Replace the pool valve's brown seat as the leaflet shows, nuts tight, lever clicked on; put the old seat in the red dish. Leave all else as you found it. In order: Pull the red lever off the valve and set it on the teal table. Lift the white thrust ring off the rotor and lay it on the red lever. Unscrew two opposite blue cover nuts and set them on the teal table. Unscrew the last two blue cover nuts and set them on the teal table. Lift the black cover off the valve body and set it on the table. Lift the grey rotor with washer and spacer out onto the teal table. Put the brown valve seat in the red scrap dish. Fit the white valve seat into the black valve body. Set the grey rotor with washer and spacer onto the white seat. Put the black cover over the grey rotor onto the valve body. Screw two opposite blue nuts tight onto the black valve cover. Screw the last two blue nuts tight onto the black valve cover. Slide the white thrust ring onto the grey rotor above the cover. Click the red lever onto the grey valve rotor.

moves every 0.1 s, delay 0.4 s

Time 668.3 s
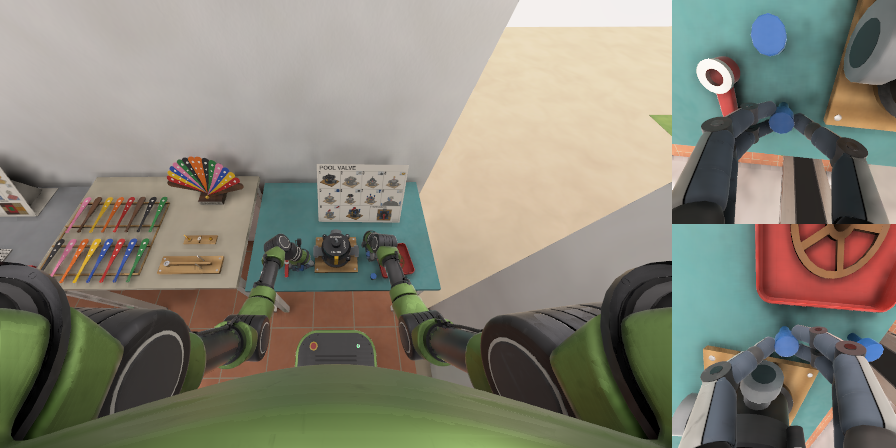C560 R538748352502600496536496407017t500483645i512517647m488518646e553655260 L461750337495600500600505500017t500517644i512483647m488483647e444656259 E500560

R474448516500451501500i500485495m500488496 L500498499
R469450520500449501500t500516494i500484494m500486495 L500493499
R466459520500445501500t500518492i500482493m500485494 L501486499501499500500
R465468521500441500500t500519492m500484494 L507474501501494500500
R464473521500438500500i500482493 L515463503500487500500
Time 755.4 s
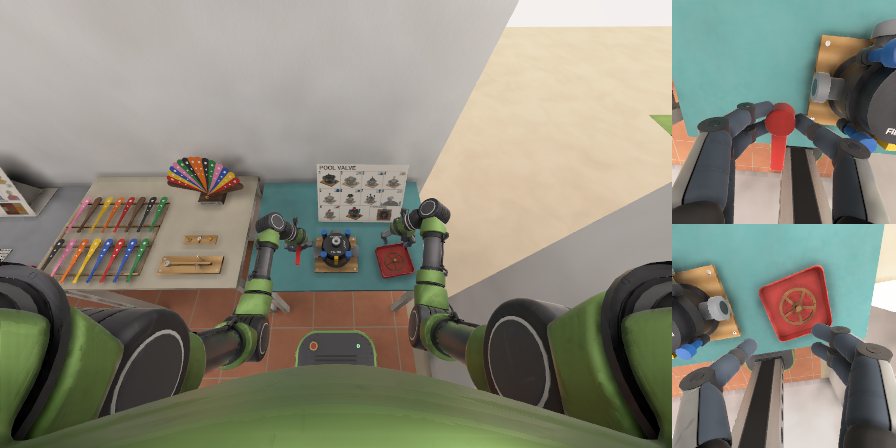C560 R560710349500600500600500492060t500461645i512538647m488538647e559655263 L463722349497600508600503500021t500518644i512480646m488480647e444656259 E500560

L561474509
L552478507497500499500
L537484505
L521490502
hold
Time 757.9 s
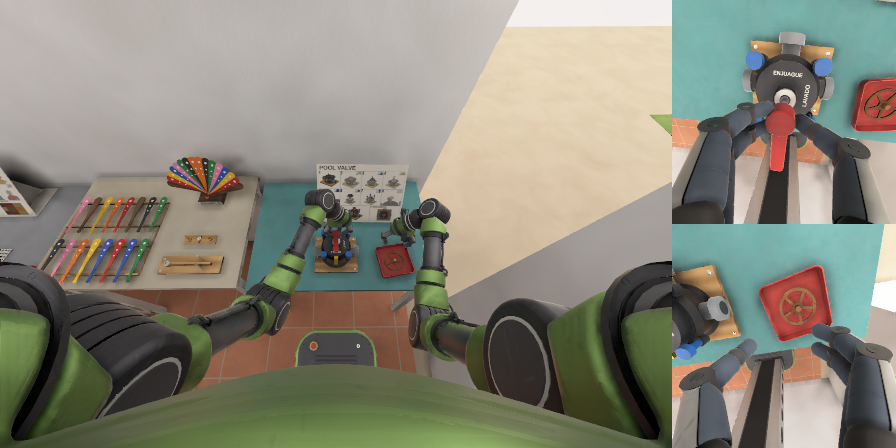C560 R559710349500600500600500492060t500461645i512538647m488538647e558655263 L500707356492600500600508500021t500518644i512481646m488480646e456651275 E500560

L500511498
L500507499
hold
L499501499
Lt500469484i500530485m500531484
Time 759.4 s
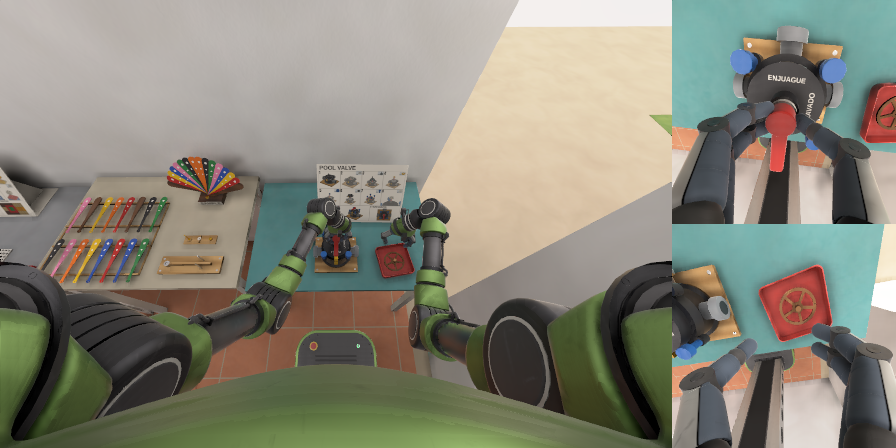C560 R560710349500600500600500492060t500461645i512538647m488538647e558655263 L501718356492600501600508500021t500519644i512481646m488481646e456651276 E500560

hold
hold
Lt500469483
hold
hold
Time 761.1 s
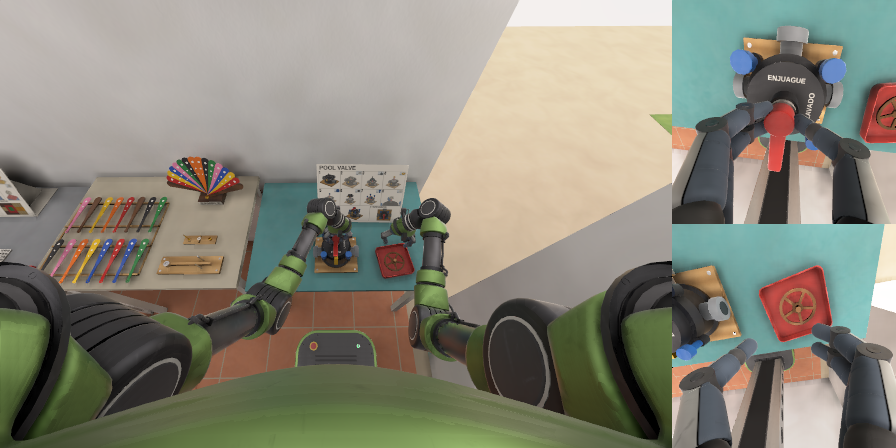C560 R560710348500600500600500492060t500461645i512538647m488538647e558655262 L500717355492600500600508500021t500517643i512480646m488479646e456651275 E500560

L499498498500499500500t500501500i500499500m500499500
Lt500502500i500498500m500498500
Lt500503500i500497500m500497500
Lt500503500i500496500m500496500
Lt500514501i500487500m500488500
Lt500517501i500485500m500486500
L500499500t500514501i500489500
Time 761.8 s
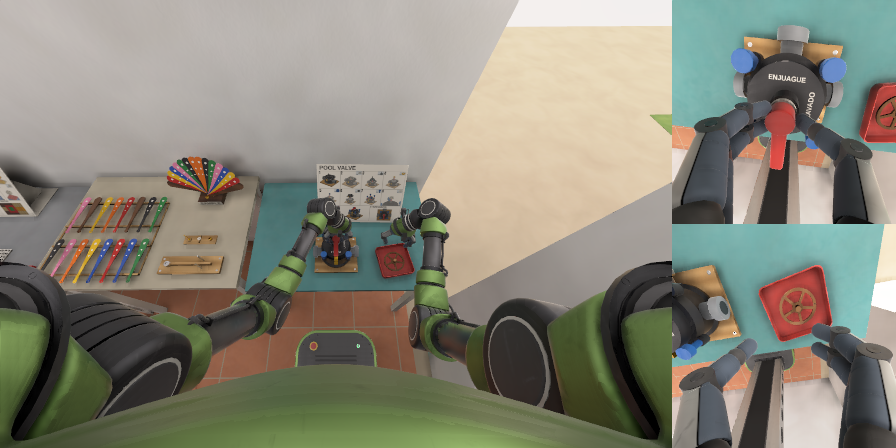C560 R559710348500600500600500492060t500461645i512538647m488538647e558655262 L500717355492600500600508500026t500521644i512477646m488477647e456651275 E500560

L500494500
L500488499
L499479499
L497472498t500501500
L484472497500499499500
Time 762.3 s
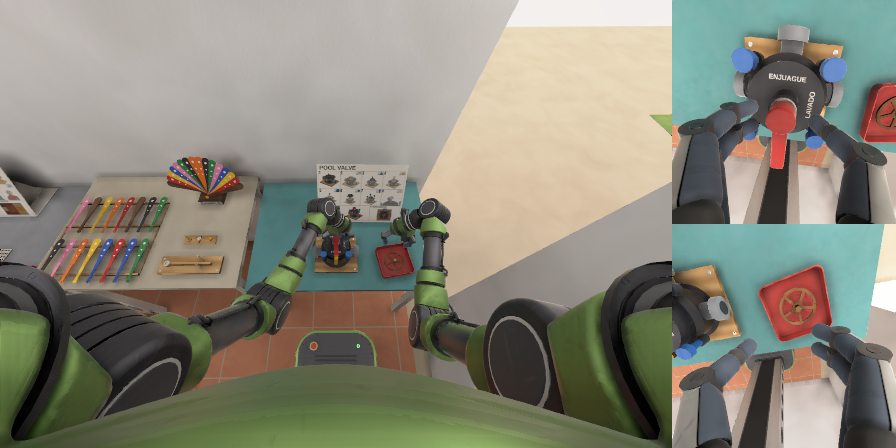C560 R560710349500600500600500492060t500461645i512538647m488538647e558655263 L500717355492600500600508501057t500537645i512463647m488463647e456651275 E500560

L469477495
L450487492500498498500
L436496491500497498500
L427502489500497497500
L424505489500497497500
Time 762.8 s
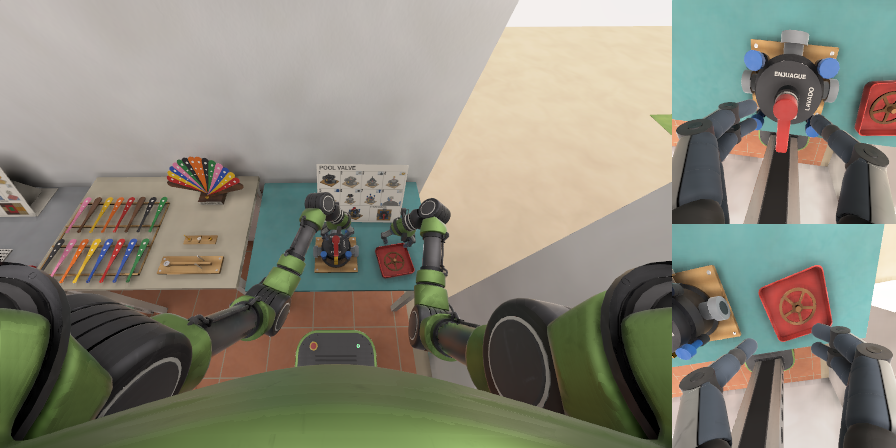C560 R559710349500600500600500492060t500461645i512538647m488538647e558655263 L498709355492600500600508501059t500539645i512463647m488462647e455651274 E500560

L423505489500497497500
L423505489500497498500
L423506489500497498500
L426505489500497498500
L435505490
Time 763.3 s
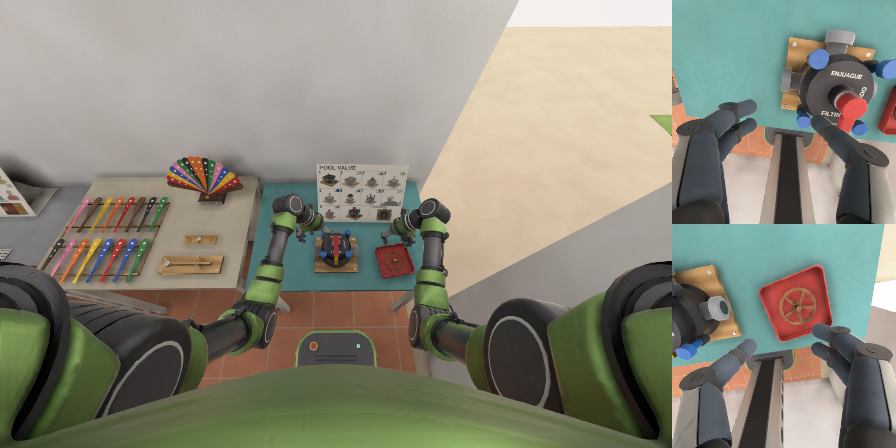C560 R560710349500600500600500492060t500461645i512538647m488538647e559655263 L474708352496600500600504504059t500539645i512463647m488462647e448654266 E500560

L448504492500498499500
L466502494
hold
hold
hold
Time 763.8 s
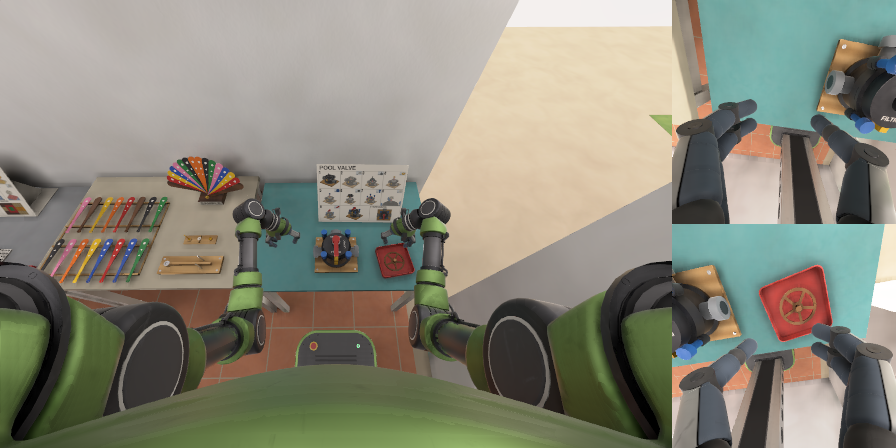C560 R560710349500600500600500492060t500461645i512538647m488538647e559655263 L446710349499600500600501508059t500539645i512463647m488462647e442655261 E500560

hold
hold
hold
hold
hold
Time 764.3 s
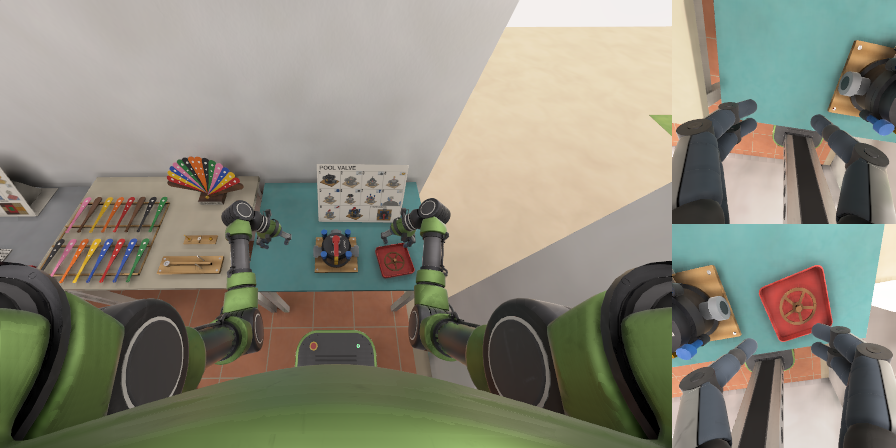C560 R560710349500600500600500492060t500461645i512538647m488538647e559655263 L440710348500600500600500509059t500539645i512463647m488462647e440655261 E500560

hold
hold
hold
hold
hold
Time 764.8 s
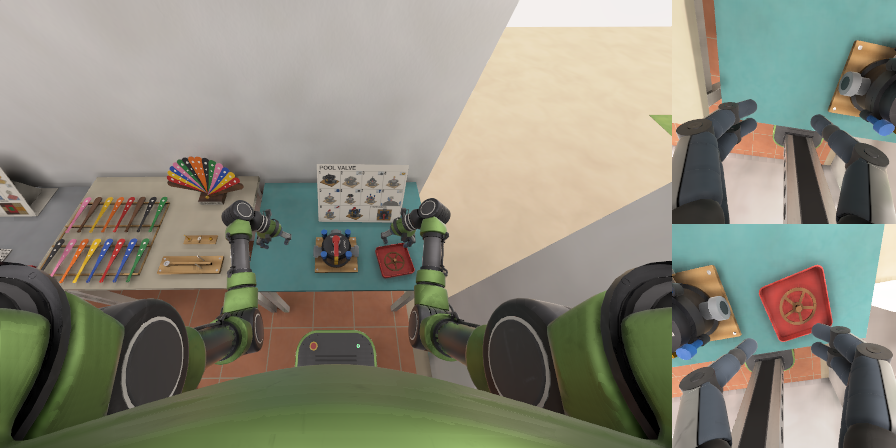C560 R560710349500600500600500492060t500461645i512538647m488538647e559655263 L440710348499600500600501509059t500539645i512463647m488462647e441655261 E500560

hold
hold
hold
hold
hold
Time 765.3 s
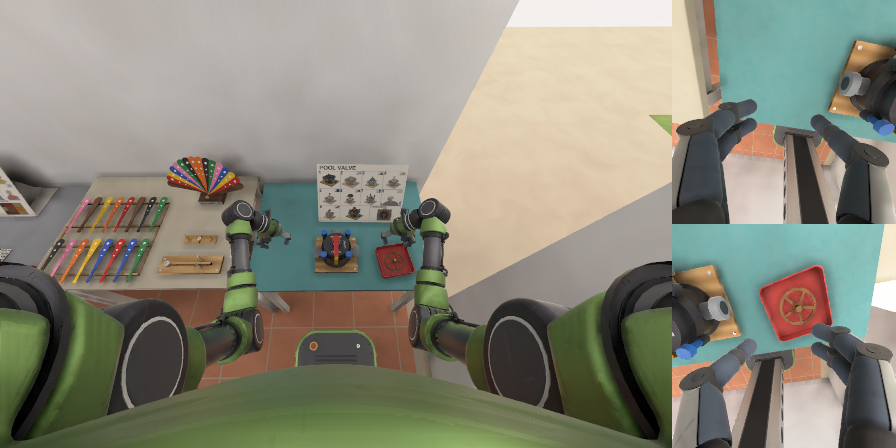C560 R560710349500600500600500492060t500461645i512538647m488538647e559655263 L440710348499600500600501509059t500539645i512463647m488462647e441655261 E500560

done
